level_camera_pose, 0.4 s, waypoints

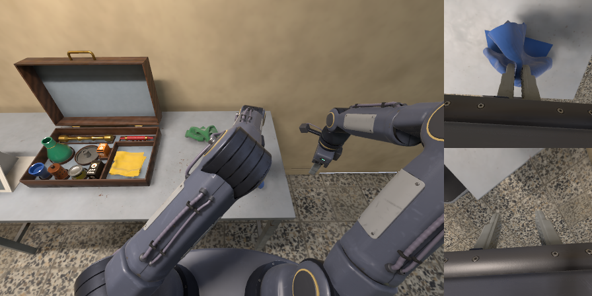R 335 608 400, 0 100 0, 50 0 87, 50. L 91 647 454, 0 100 0, 100 0 -2, 9. Base. Head 0 52. Camera 801, 0 79 62, 100 0 0
R584652350500600500550500587050 L523662364500600500600500498009 B500500500 E500500

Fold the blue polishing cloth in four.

L513654366500600500600500498005 E500502
